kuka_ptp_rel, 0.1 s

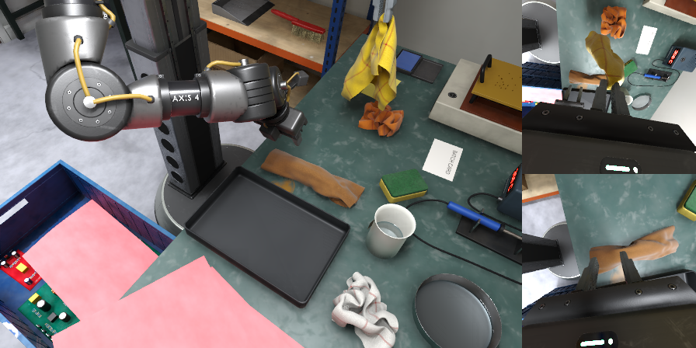R joints 27 34 -67 102 -52 -35 32, 358 -113 123, 8 42 -90, 100 -1 8, 39. L joints 98 7 -110 114 -71 -8 105, 448 61 368, 14 0 -99, 99 -1 14, 10. Torso joints 945. Base. Camera 637 -634 741, -35 51 -79, 83 56 0

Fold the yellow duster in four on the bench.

L: GRIP(5.5)
